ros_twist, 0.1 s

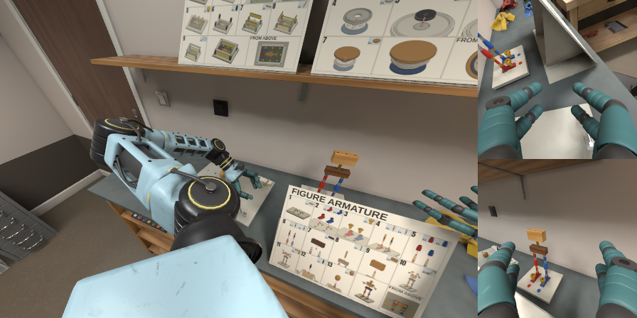R 641 164 338, 21 98 -8, 98 -21 0, 112, tips 19 -66 131, 19 66 131, -19 66 131, -19 -66 131. L 253 465 162, 52 -57 -64, -83 -51 -23, 41, tips 19 28 131, 19 -29 131, -19 -29 131, -19 28 131. Base. Head 72 38. Camera 78 85 654, 24 75 -62, 95 -30 0

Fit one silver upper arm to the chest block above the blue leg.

right_twist: {linear: {x: 0.000, y: 0.000, z: 0.000}, angular: {x: 0.00, y: 0.00, z: 0.00}}
right_gripper: {position: 0.112}
right_thumb: {thumb_x: 0.000, thumb_y: 0.000, thumb_z: 0.000}
right_index: {index_x: 0.000, index_y: 0.000, index_z: 0.000}
right_middle: {middle_x: 0.000, middle_y: 0.000, middle_z: 0.000}
right_ring: {ring_x: 0.000, ring_y: 0.000, ring_z: 0.000}
left_twist: {linear: {x: -0.064, y: -0.014, z: -0.090}, angular: {x: -0.26, y: 0.29, z: 0.33}}
left_gripper: {position: 0.041}
left_thumb: {thumb_x: 0.000, thumb_y: 0.000, thumb_z: 0.000}
left_index: {index_x: 0.000, index_y: 0.000, index_z: 0.000}
left_middle: {middle_x: 0.000, middle_y: 0.000, middle_z: 0.000}
left_ring: {ring_x: 0.000, ring_y: 0.000, ring_z: 0.000}
cmd_vel: {linear: {x: 0.000, y: 0.000}, angular: {z: 0.00}}
head: {pan: 0.00, tilt: 0.00}
